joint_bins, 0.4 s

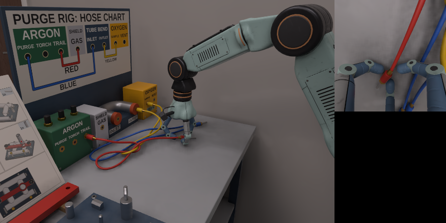R joints 13 13 92 3 62 31, 481 -108 0, -1 0 -100, 71 -71 0, 30, tips 0 -22 132, 20 11 132, -20 11 132. Torso joints 82. Base. Camera 142 628 419, 44 -82 -36, -88 -48 2

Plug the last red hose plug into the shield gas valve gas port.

128 128 128 128 129 128 34 128 131 128 124 126 128 132 126 128 128 128 128 128
